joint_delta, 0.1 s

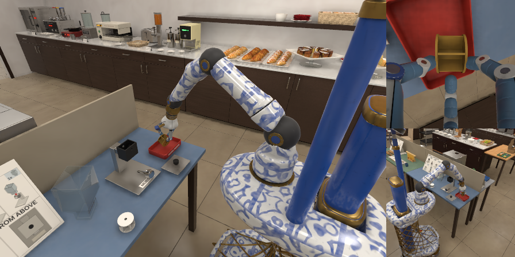R joints 3 52 -5 90 11 21 20, 650 -73 88, 31 -4 -95, 77 -58 27, 32, tips 0 -29 146, 24 17 147, -12 7 141. Torso joints 577. Base. Camera -39 641 761, 49 -69 -54, -81 -58 0

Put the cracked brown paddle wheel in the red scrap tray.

R504523506495502480496485t500510496i490485495m500500500
